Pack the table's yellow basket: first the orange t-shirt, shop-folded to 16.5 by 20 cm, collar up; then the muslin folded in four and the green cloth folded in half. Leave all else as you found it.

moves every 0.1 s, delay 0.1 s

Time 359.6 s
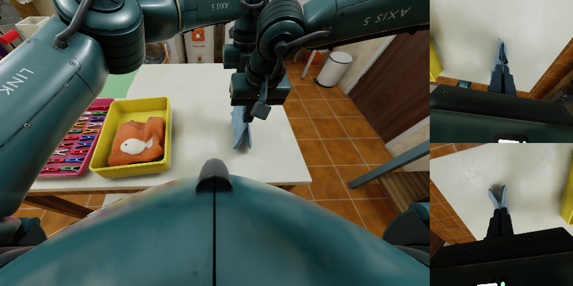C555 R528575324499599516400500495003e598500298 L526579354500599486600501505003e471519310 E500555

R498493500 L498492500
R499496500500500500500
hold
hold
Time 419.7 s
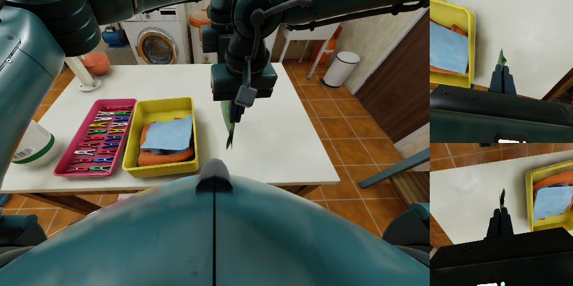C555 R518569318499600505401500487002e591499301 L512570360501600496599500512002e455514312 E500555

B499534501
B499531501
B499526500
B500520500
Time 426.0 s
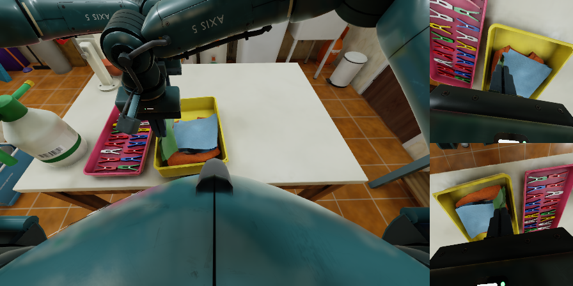C555 R473579314492599507401493487002e550504308 L468585356494600493599507513002e418518307 E500555

R510513502500499505500 L511513502500500505500
R512513502500499505500 L512513502499501505500
R513513502500500505500 L513513502499501505500
R512512501499500505500 L512512502500500505500
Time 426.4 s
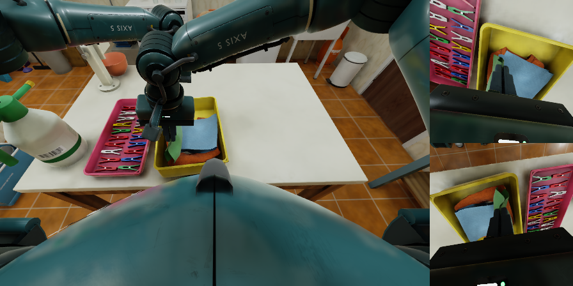C555 R478585315485599507402486486002e556506310 L473591357487599493598514512002e425520310 E500555

R512512501499500505500 L512512502500500504500
R513511502499500504500 L512511502500500504500
R513511502500500504500 L513511502499500504500
R514510502500499504500 L513510502499500505500
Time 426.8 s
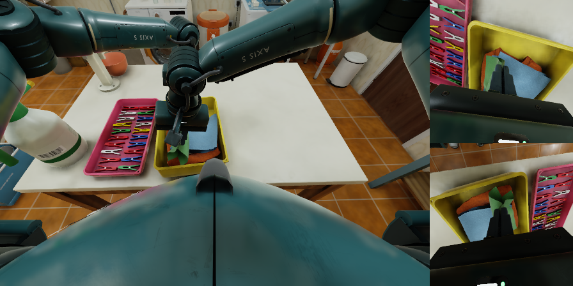C555 R483590316479598505403479487002e564509311 L478596358480598492597520512002e433523313 E500555

R514510501499499504500 L514510502500501505500
R514510502499500505500 L514510502500501504500
R514510502500500505500 L514510502500500504500
R514509502500500504500 L513509502499500504500
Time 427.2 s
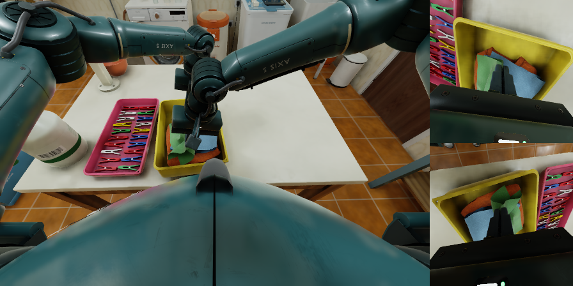C555 R489594316472596505405473486002e573513312 L484600359474596491596527511002e442526314 E500555

R513508502500499504500 L513508502499500504500
R513508502499499504500 L513508502500500504500
R512507502499500503500 L512507502500500504500
R511506501500500503500e512503497 L511507502500501504500
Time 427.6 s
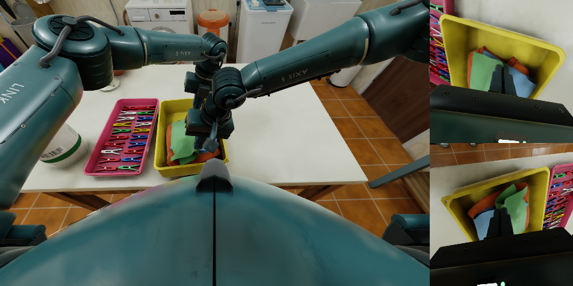C555 R494597317467594504407468485002e581516311 L489603359469595491594532511002e452530315 E500555

R509505501500500503500 L510505502500501503500
R508504501500500502500 L508504501500500502500
R507504501 L506503501500500502500
R505502501500500501500 L504502501
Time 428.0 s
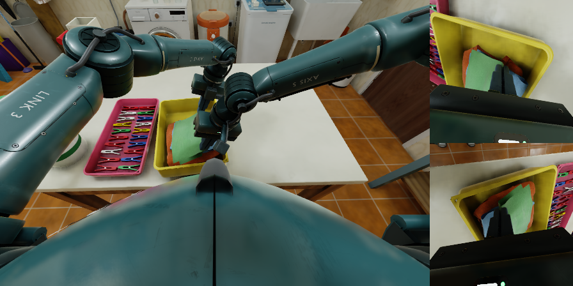C555 R498599317463593503408464485002e586518310 L493606360465593490593536510002e460533314 E500555

R503501500 L503501501
hold
hold
hold
